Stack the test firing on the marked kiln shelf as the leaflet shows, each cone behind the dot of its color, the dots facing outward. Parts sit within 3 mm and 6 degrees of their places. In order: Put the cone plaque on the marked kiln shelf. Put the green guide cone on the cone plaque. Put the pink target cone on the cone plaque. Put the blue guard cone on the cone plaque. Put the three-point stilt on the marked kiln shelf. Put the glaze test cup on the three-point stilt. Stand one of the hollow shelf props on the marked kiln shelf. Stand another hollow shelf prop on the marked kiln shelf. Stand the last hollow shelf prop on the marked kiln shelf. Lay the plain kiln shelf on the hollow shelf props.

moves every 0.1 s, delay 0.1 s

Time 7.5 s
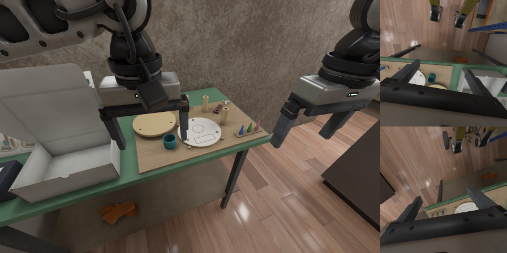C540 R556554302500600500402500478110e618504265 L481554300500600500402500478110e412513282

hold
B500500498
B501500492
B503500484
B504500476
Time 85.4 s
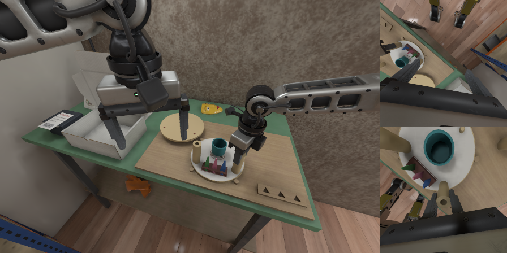C540 R540599323500600499573500569028e603523296 L481553300500600500402500478110e412513281

hold
R500500500500500500527 L500500500500500500460
L500500500500500500460
L500500500500500500460
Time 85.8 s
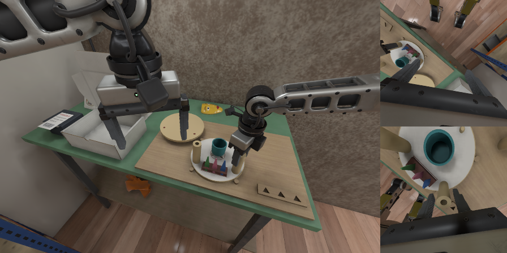C540 R540599323500600500573500569055e603523296 L481553300500600500402500478080e412513281

L500500500500500500485
hold
hold
R500496500 L500500501499498498500
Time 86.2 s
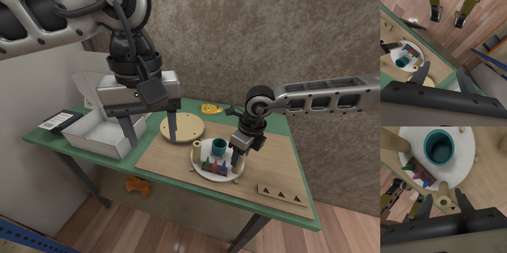C540 R540599323500600500573500569055e603523296 L481553300500600500402500478065e412513281

R500488501 L501501503498494495500
R501477504 L503505506496487488500
R504466509 L504510510493479481500
R510465521 L505513514490473476500
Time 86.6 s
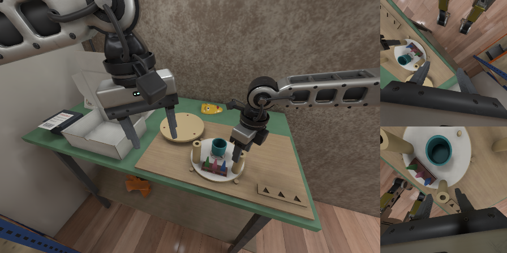C540 R540589325500600500573500569055e604520295 L482556303517598496410514460065e407518280

R517477535 L506514517487470474500
R521489546e495495504 L506514518486469473500
R523496550 L505513519485468474500
R523498550 L504513519484468475500
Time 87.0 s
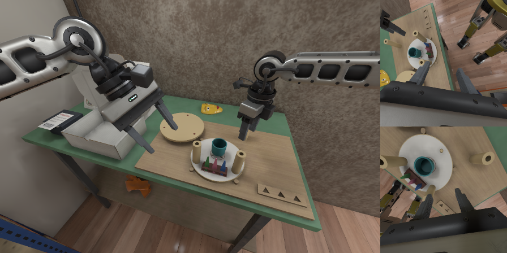C540 R548583343500600499573501569055e602519296 L484562310556583494447530421065e396534273

R524501549 L504513520483469475500
R523505548 L503512521482470475500
R522510547 L502512522481470475500e487527480
R517515536 L501513522480470476500
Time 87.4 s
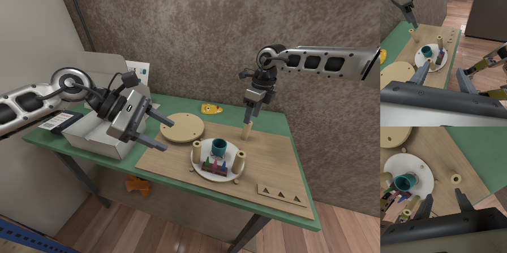C540 R558584364500600499573501569055e595521303 L485567319582557508498516401065e389547265

R509518519 L500514522479470476500
R503515506 L500514523479471475500
L499515523479471475500
L498516523478472475500
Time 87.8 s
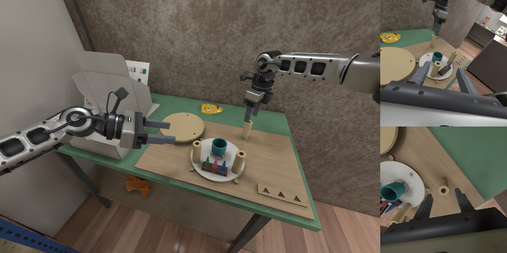C540 R560590369500600499573501569055e592524305 L485573329590531532540478411065e387558258

R500500500501500500500 L498517523478472475500
L497518523478473475500
L496519522478473474500
L495521522478473474500
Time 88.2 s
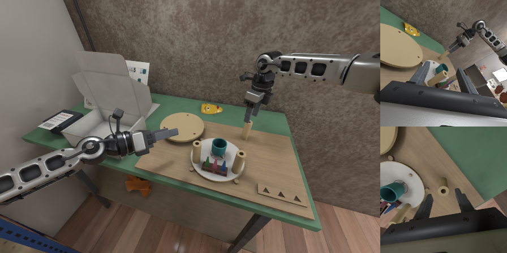C540 R560590369500600500573500569055e592524305 L484581339579513560552435445065e389565255

L495522521478473474500
L494524520479472474500
L494526518479471474500
L494528514480472474500
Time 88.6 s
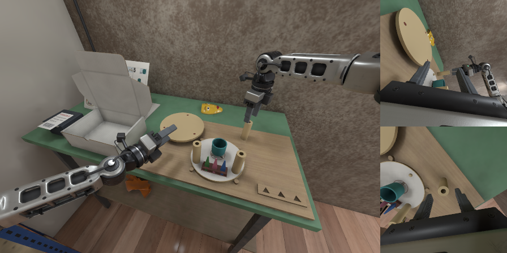C540 R560590369500600500573500569055e592524305 L481591347553510584533406490065e396571258

L494527510482473476500
L494526506486479482500
L497521503492488490500
L499514501497495496500
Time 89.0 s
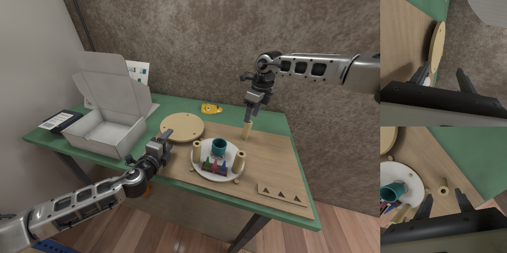C540 R560590369500600500573500569055e592524305 L479602350530517594506401516065e405582257

L500506501
L500501500
hold
hold
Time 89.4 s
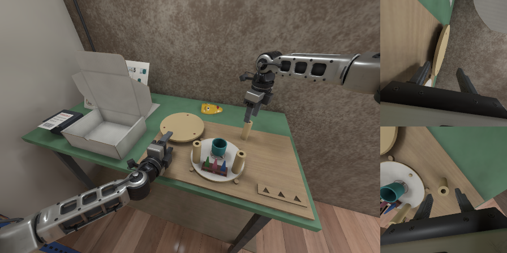C540 R560590369500600500573500569055e592524305 L479603350529517594505401516065e406583256

R500506500
R499513500
R500521500500501500500
R500525500
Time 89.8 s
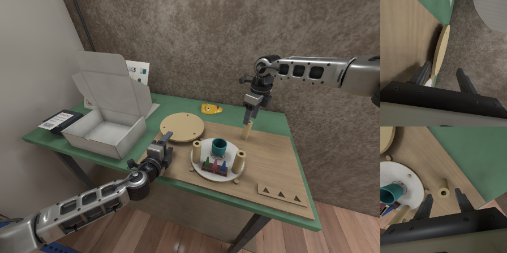C540 R560595369500600500573500568055e592526305 L479603350529517594505401516065e406583256

R500522500e496506504
R500515500
R500508500
hold
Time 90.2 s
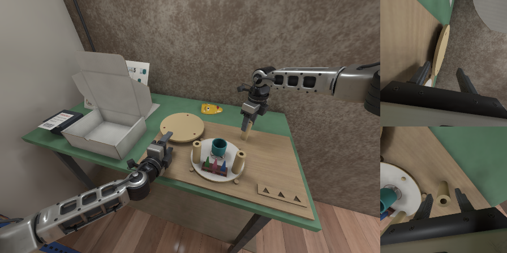C540 R560602369500600500573500568055e591528306 L479604350529517594505401516065e406583256

hold
hold
hold
R500499500500500500460
R500500500500500500460
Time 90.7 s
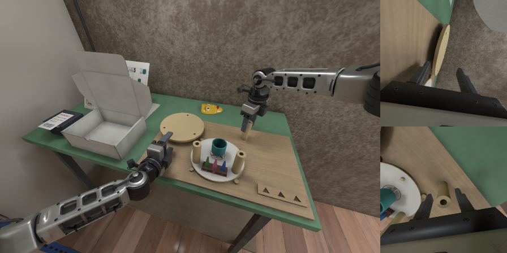C540 R560602369500600500573500568050e591528306 L479604350529517594505401516065e406583256

R499500500500500500460
R500500500500500500473
R500499500
R499493500
R495486499
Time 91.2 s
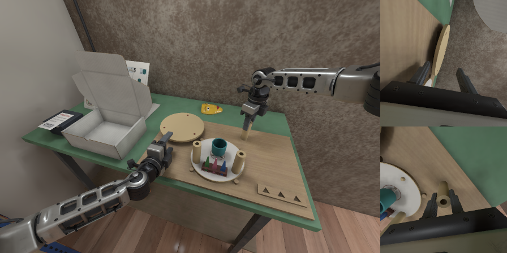C540 R560602368500600500573500568028e591528306 L479604350529517594505401516065e406583256

R480481494
R465480489
R455481486
R454485486
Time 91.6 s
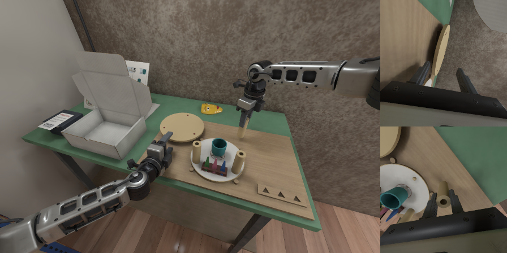C540 R550594365500600500573500568028e589524307 L479604350529517594505401516065e406583256

R455491486
R460497488
R475504492
R490510497
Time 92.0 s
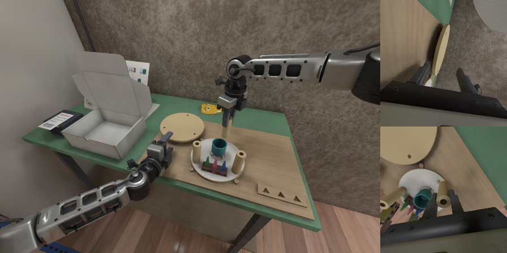C540 R532591360500600500573500568028e582522310 L479604350529517594505401516065e406583256

R499509500
hold
hold
hold
